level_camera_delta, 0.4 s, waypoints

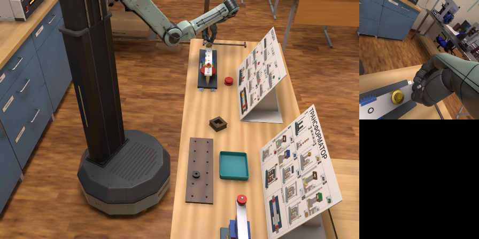R 183 952 1769, 0 100 0, -57 0 82, 22, tips 19 35 149, 31 77 150, 8 75 151, -13 49 80. Base. Camera 1053, 1 66 75, 100 -2 0

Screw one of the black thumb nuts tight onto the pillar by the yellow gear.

R500500500500518500482t505531488i497484494m499486493r500500496 B500500500
